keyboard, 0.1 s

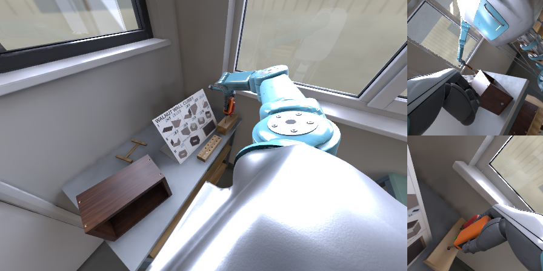R 155 487 747, 0 100 -1, 56 1 83, 37, tips 14 19 128, 22 71 129, 4 71 131. L -507 388 -47, 12 93 35, -75 32 -58, 0, tips 21 -44 81, 17 -48 124, 6 -43 74. Base. Head -57 46. Camera 1477, 0 71 70, 100 0 0

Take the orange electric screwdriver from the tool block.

R> a1 r8 s1 x15
